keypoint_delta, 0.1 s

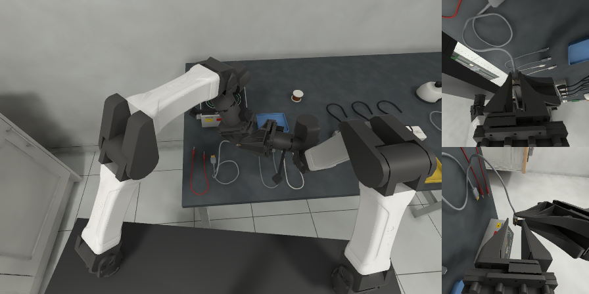R 68 566 380, -94 13 32, -11 -99 6, 24. L 42 561 391, 46 86 -20, 37 2 93, 14. Camera 693, 0 84 55, 100 0 0

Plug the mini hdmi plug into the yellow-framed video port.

R501500500499500500499500500 L500500500496500491504501509
